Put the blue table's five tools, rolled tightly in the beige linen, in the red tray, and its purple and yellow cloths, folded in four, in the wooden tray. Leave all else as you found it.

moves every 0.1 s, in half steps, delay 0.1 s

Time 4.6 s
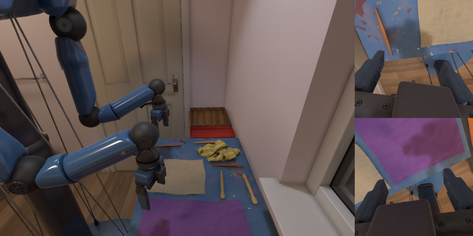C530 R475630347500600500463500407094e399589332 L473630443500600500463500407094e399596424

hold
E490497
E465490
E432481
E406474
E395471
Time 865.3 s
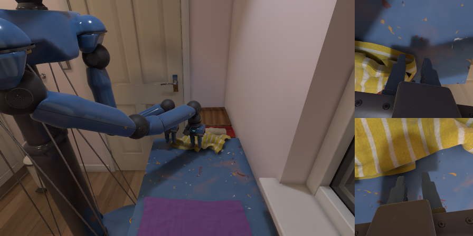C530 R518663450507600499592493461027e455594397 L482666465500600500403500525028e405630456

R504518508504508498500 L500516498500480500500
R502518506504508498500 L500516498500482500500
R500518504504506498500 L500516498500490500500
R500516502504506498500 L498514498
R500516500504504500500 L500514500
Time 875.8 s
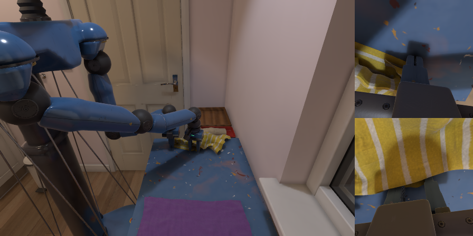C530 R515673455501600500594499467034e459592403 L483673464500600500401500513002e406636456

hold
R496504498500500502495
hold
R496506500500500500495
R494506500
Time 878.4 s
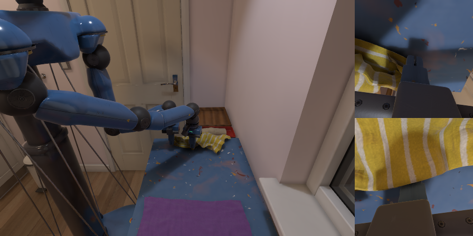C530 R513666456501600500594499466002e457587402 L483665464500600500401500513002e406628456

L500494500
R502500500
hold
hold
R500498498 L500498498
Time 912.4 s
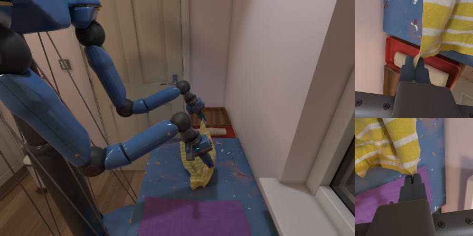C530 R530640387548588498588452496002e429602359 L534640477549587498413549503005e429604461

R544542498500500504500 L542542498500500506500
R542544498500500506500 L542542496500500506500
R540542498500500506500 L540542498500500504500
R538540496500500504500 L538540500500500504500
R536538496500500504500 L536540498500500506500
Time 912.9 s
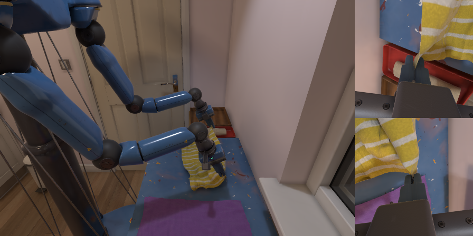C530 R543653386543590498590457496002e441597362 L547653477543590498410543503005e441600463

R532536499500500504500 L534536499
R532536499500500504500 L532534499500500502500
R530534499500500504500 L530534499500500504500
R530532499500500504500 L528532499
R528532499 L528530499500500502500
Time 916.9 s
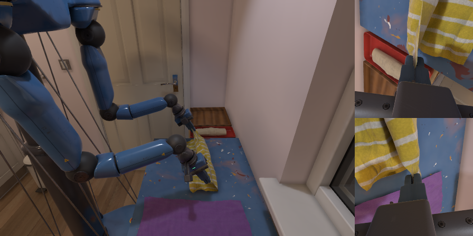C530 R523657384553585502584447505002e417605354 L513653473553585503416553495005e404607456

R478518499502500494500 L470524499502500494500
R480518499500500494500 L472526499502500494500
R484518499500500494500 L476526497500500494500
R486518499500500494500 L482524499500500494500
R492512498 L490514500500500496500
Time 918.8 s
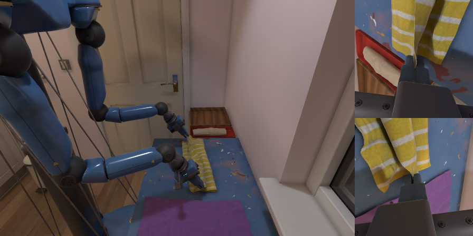C530 R518663384559581503581441504002e410606352 L506660473559581503419559495005e394606453

R488518499500500496500 L486532499500500496500
R488518501502500496500 L486532499502500494500
R490516500502500496500 L488524501
R492516498500500496500 L492518500500500496500
R496514500 L496514500
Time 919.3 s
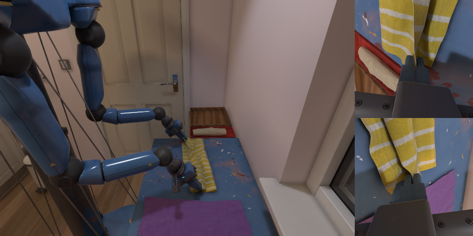C530 R515668383562579503578438504002e407607351 L503668473562578504422562495005e390605452

R498510500500500498500 L498512500
R498508500 L498510500
R498506500 L498506500500500498500
R498504500500500498510 L498502498500500498509
R500502500500500498505 L500500498
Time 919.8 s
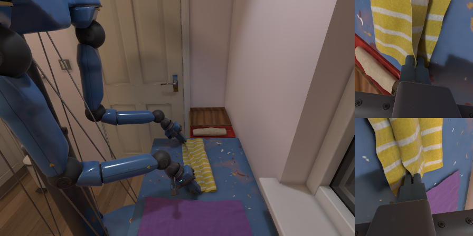C530 R515670383563578503578437504002e407607350 L502670473563578504422563495005e390605452

R500498498500500500508 L500498500500500500510
L500498500500500500504
R500496500500500500512 L500498500500500500507
L500496500
R498498500
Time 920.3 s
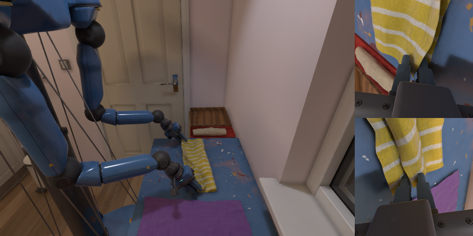C530 R515670383563578503578437504014e407607350 L502670473563578504422563495011e390605452

R494498500 L498498500
R490498500 L496498500
R484498499 L492498500
R478498497 L488500499
R472500499 L486500499
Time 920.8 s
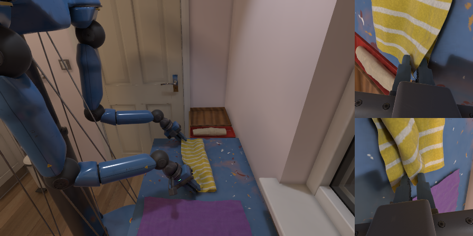C530 R512669383563578503578437504014e403607349 L501669473563578504422563495014e388605452

R468500499 L484498499
R468498499 L482498499
R470500497 L482498499
R472500497 L482500499
R474498499500500500504 L484498499500500500504
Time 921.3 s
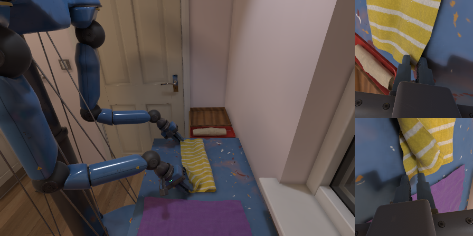C530 R504669383563578503578437504014e396606346 L496669472563578504422563496014e384603450

R478494499500500506500 L484494499500500506500
R480488499499500512507 L482488499499500512507
R482478501499500514500 L482480501499500512500
R482472501501500514503 L482472501501500514510
R482466499501500514500 L482466499501500514500
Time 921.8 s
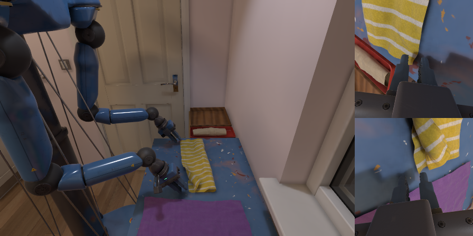C530 R498665383556583503583444504024e394606344 L491666472557582503418557495024e382603450

R484466499499500512500 L482464499499500512500
R490478498 L490478498498500508500
R498492500500500502500 L498494500
hold
R502500500
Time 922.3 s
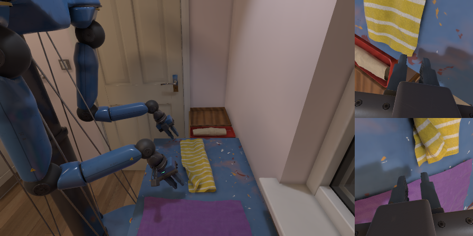C530 R495660382550586503586450504024e394606344 L488660472550587503414550495024e382603450

hold
hold
R514498507499496512512
R529496515497492524524
R535496516495492530500
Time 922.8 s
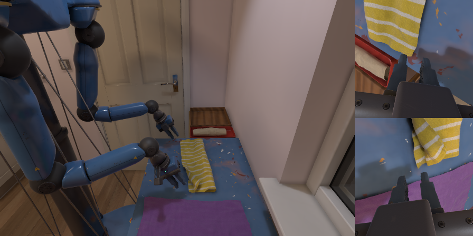C530 R498659384542591503590458507024e401607348 L488660472550586503414550495024e382603450

R533496517495492530536
R529496515495492528500 L500500500
R524498511495492528522
R523498511497492528500
R523498511497492528512
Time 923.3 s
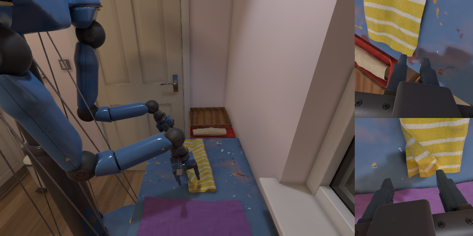C530 R506659388515599502598485516072e423604357 L488660472550587503414550495024e382603450

R523498511495492528500
R522500509495492528500
R524508509497496520500
R524516509499498514500
R520524507498500510500
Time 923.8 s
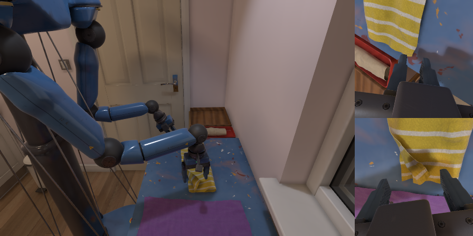C530 R513662391492600498597509522084e442596363 L489660472550587503414550495024e382603450

R514528505498500508500
R508530502498500506500
R502526500
R500520500
R500516500
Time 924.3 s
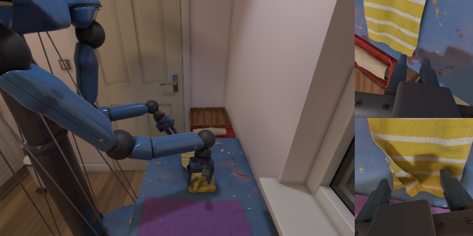C530 R515668391488599497597513521084e449592366 L489660472550587503414550495024e382603450

hold
hold
hold
hold
R494500498
R488500499
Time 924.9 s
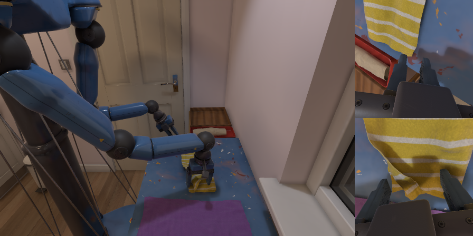C530 R515669391488599497597512521084e448592366 L489660472550587503414550495024e382603450

R482500497
R478500495
R474500493
R474500495
R474502495
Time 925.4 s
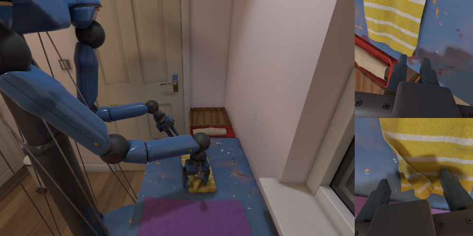C530 R508670390488599497597512521084e442597363 L488660472550587503414550495024e382603450

R474502495
R474502495
R474504493
R476504493
R476504493
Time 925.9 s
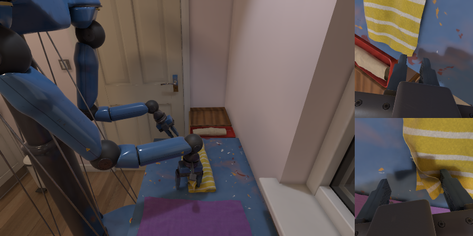C530 R501670388488599497597512521084e434600361 L488660472550587503414550495024e382603450

R478502495
R480502495
R482502495
R484500495
R484500495
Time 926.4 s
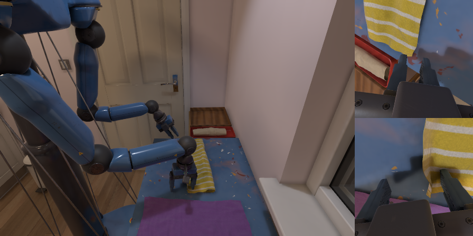C530 R495671387488599497597512521084e429602359 L488660472550587503414550495024e382603450

R482502495
R482500495
R480500493
R480500495
R478502495
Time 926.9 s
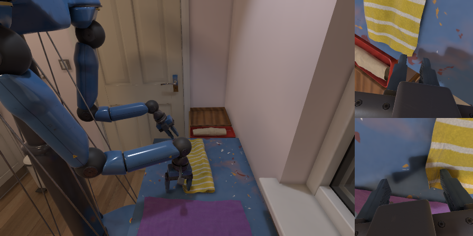C530 R490671385488599497597512521084e423604357 L488660472550587503414550495024e382603450

R478500495
R480500495
R480500495
R482498495
R484492495502500496500
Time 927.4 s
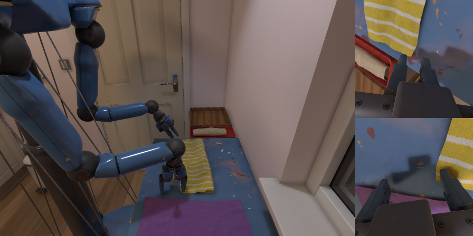C530 R485671384488599497597512521084e418605355 L488660472550587503414550495024e382603450

R486484495502500492500
R486470493502500490500
R488456493502500490500
R488448495502500490500
R488448495502500490500
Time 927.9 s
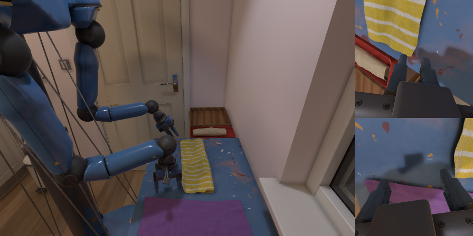C530 R481663382497600499598504521084e409606351 L488660472550587503414550495024e382603450

R494468496502500494500
R498490500
hold
hold
hold
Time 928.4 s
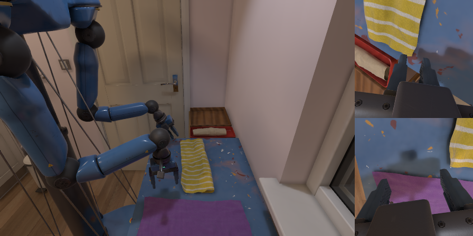C530 R480657381500600500598500521084e406607350 L488660472550587503414550495024e382603450

hold
L510494490496486504503
L519490477490472508506
L523490473488470511500
L523492473490470510508
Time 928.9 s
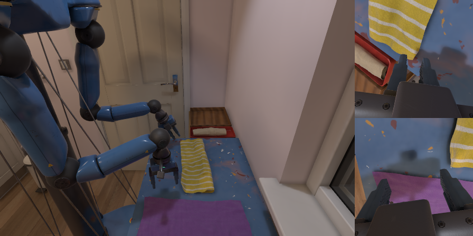C530 R480657381500600500598500521084e406607350 L492658467544590506414544475032e386604453

L521492471490470510500
L519492471488470511503
L519494471488470511500
L521494471488468511503
L521496471489468513500
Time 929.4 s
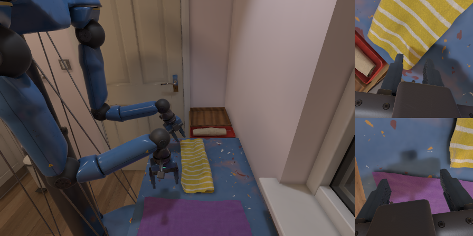C530 R480657381500600500598500521084e406607350 L498656460533594508421533449038e398606457

L519498469489470513503
L519498469488470511500
L519498469488470511503
L517498467488470511500
L517498467488470511503
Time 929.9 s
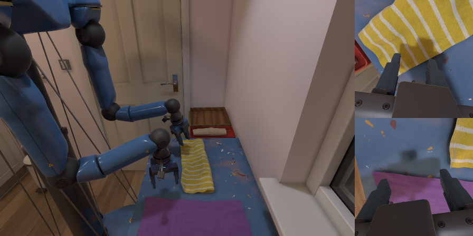C530 R480657381500600500598500521084e406607350 L503656451521598506437518425044e411607456

L519498467488470511500
L519500467490470510503
L519500467490470510500
L519500467488470511500
L519504467492468508500
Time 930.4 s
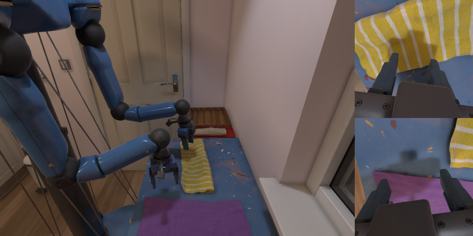C530 R480657381500600500598500521084e406607350 L509656441509600500464503407050e424605454

L517512467496466508500
L517522467498464506500
L517528467498464506500
L517532465498464508500
L517534467498466506500
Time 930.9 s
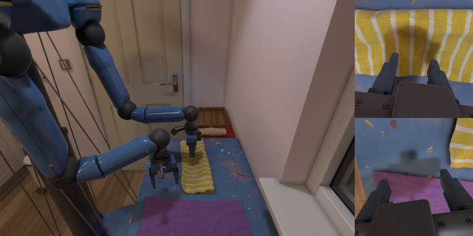C530 R480657381500600500598500521084e406607350 L513664432501600500498500400050e434602450

L509520482498480504500
hold
L500498500
hold
L498502500
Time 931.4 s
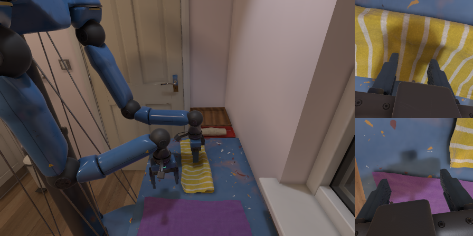C530 R480657381500600500598500521084e406607350 L514665430500600500503500400050e437601449

L498510498
L500518496
L500520496
L500518498
L498514500500502498500
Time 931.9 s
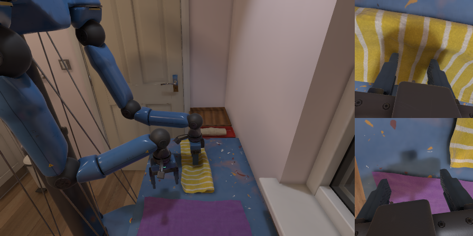C530 R480657381500600500598500521084e406607350 L514670429500600500503500400050e437601449

L500510500
L498510498
L500508498
L500508500
L500506500
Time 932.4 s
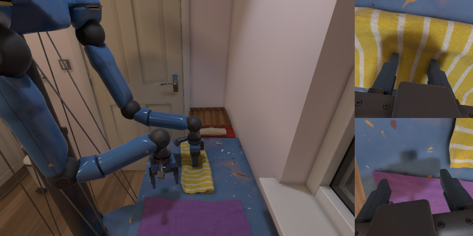C530 R480657381500600500598500521084e406607350 L514673429501600500502500400050e437601449

L500504500
hold
L500504500
L500504500500500502494
hold
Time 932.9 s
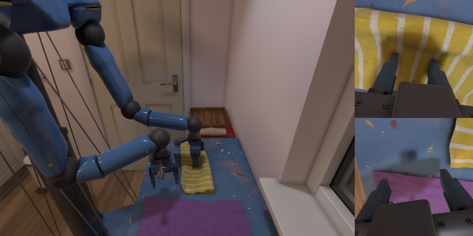C530 R480657381500600500598500521084e406607350 L514673429500600500502500400050e437601449

L500504500500500500500
hold
hold
hold
L498504502500500500494
hold
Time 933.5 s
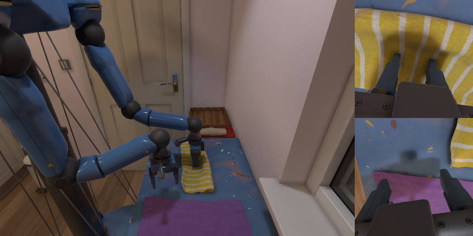C530 R480657381500600500598500521084e406607350 L514673429500600500502500400039e437601449

hold
L498504500500500500494
hold
L498504500500500500494
hold
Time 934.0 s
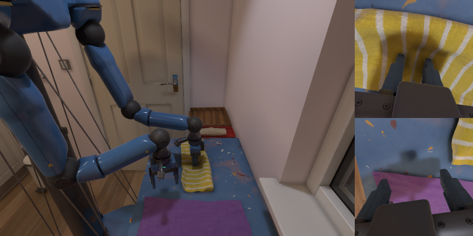C530 R480657381500600500598500521084e406607350 L514673429501600500502500400027e437601449

L498504500500500500494
hold
L498504500500500502494
hold
L498504502500500500500
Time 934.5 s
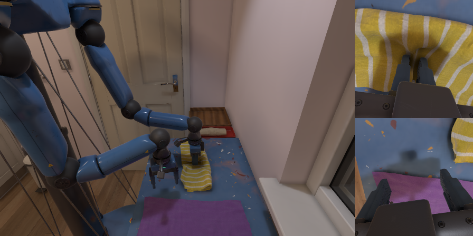C530 R480657381500600500598500521084e406607350 L514673429500600500502500400016e438601449

L498504502500500500494
hold
L500504500500500500497
hold
L498504500500500500497
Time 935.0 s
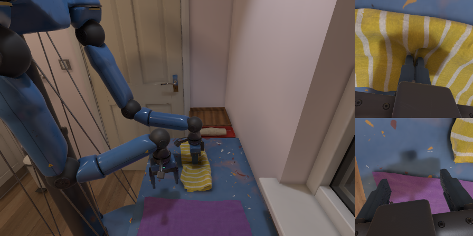C530 R480657381500600500598500521084e406607350 L514673429500600500502500400005e437601449

hold
hold
hold
hold
L498504500500500500504
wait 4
L498492500
L500480500
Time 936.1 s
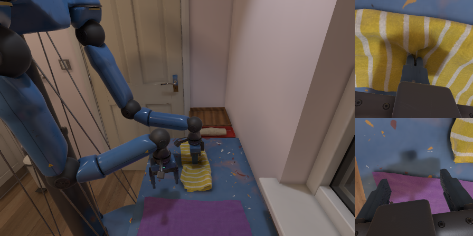C530 R480657381500600500598500521084e406607350 L514672429501600500502500400002e437601449

L500474500
L500474500
L500474500
L500474500
L500474500
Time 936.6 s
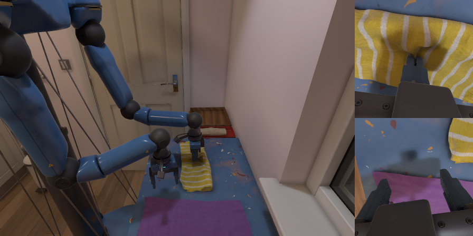C530 R480657381500600500598500521084e406607350 L514666429501600500502500400002e436602449

L502474500
L502474500
L500476500
L500486500
hold
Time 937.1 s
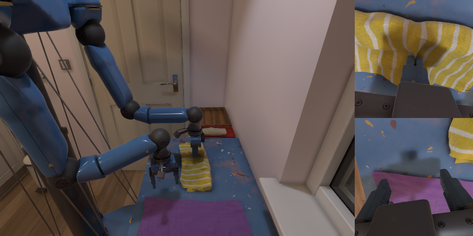C530 R480657381500600500598500521084e406607350 L514659429501600500502500400002e436602449

hold
hold
R495498480500504498497 L502514500
R490494460500508496500 L502528500
R488494454500508496500 L502530500
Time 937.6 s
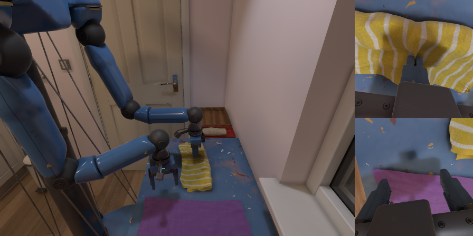C530 R479657376502600500598498518081e403607349 L515663429500600500502500400002e437601449

R488494452500508496494 L502528500
R486494453500508496500 L502526502
R488494454500508496497 L502524502
R490494456500508494500 L502520500
R488496456500508494497 L500516500
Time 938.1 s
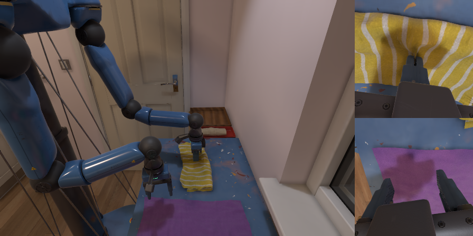C530 R475655363507600500599493510070e394606347 L515670429501600500502500400002e438601449

R486496455500508496500 L500514500
R488494454500508496497 L500512500
R488494454500510496500 L500510500
R488494454500510496497 L498508500
R486494455500508496500 L500506500
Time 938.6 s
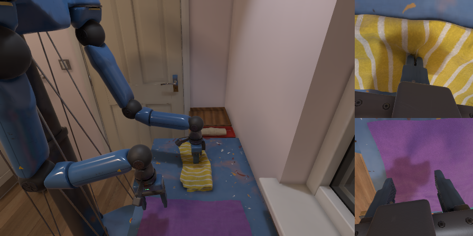C530 R472654351510599500599490502064e387605348 L515673429501600500502500400002e438601449

R488494456500508496497 L500504500500500500510
R488494456500508496500 L500502502
R490494458500508496500 L500502504500500500515
R493498474 L500502506
R498500492498502498500 L500502508500500500506
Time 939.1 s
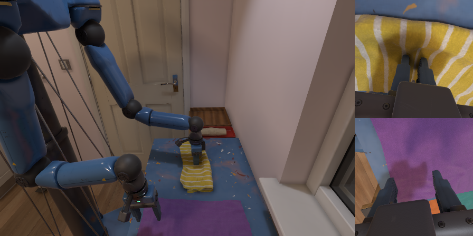C530 R469653341514599500599486495061e382604351 L515673430501600500502500400017e439601449

L498502510
L498502510500500500505
L498502510
L498502510500500500506
L498502508
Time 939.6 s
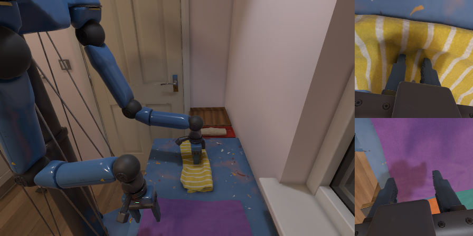C530 R469653341514599499599486495061e382604351 L515673432501600500502500400033e438601450

L498502508500500500505
L498502508
L498502508500500502506
L500502506
L500502504
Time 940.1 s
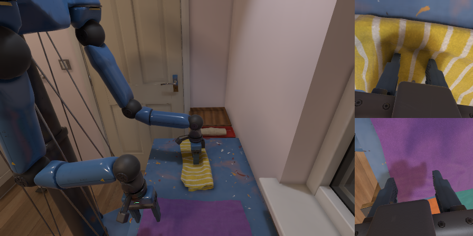C530 R469653341514599499599486495061e382604351 L515673434500600500502500400044e438601450

hold
hold
L498496502
L498490502
L500482500
L500476498500500500503
